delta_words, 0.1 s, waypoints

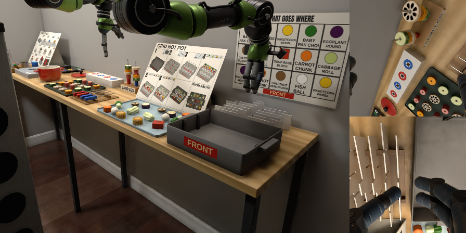R 261 200 828, -3 100 -3, -61 -4 -79, 18, tips 0 -17 146, 12 17 147, -12 17 147. L -307 117 1354, 16 84 52, -36 54 -76, 126, tips 0 75 145, 12 -74 147, -12 -74 147. Base. Camera 369, 0 35 94, 100 -1 0

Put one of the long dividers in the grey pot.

R right 2 down 22 away 36 tipnear 1 cw 2 close 6t500503499i500499500m500499500 L right 0 tipnear 1 B499500500
